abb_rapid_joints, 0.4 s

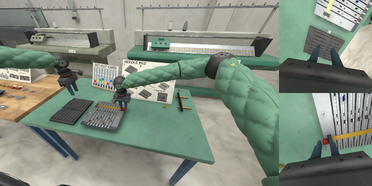R joints 98 4 -107 100 -85 72 -87, 624 242 70, 0 0 -100, -1 100 0, 26. L joints -8 113 -3 118 105 -70 126, 585 573 192, 0 0 -100, -98 -18 0, 36. Torso joints 666. Base. Head 12 37. Camera 148 25 589, 78 16 -60, 20 -98 0
T_ROB_R: MoveAbsJ [98.0,3.9,-106.9,99.5,-85.0,72.4,-86.6], vmax, fine, tool0;
T_ROB_R: g_MoveTo 25.5;
T_ROB_L: MoveAbsJ [-7.6,112.8,-2.8,117.9,105.3,-70.2,126.4], vmax, fine, tool0;
T_ROB_L: g_MoveTo 35.8;
Set_torso [666.1];
Set_base [0.0,0.0,0.0];
Set_head [11.6,36.6];

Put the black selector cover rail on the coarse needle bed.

T_ROB_R: MoveAbsJ [100.2,9.5,-107.3,102.6,-83.6,72.5,-73.7], vmax, fine, tool0;
T_ROB_R: g_MoveTo 31.5;
T_ROB_L: MoveAbsJ [-7.7,112.9,-2.7,117.9,105.3,-70.2,126.4], vmax, fine, tool0;
